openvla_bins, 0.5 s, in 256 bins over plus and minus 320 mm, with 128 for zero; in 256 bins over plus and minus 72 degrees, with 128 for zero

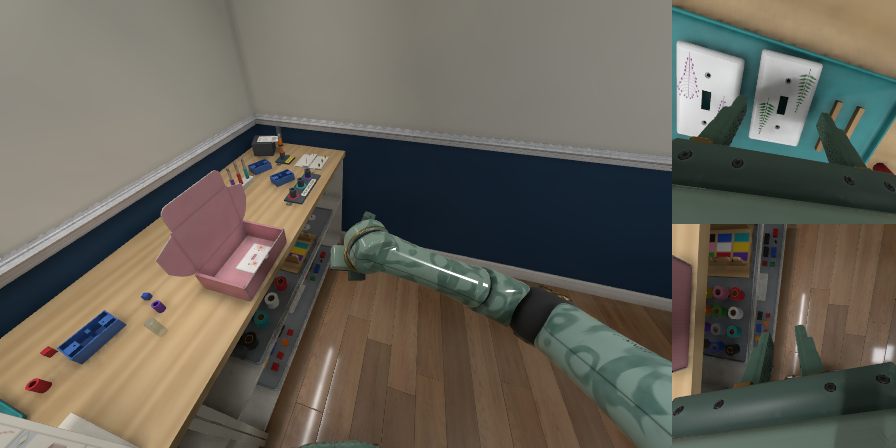R 32 109 575, -13 33 93, 99 6 11, 26. L -753 433 337, -12 70 71, 26 -67 70, 81. Base. Head -2 43. Camera 592, 0 -73 -68

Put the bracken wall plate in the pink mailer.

128 128 128 128 128 128 61 127 133 133 128 128 128 174 128 128 128 128 128
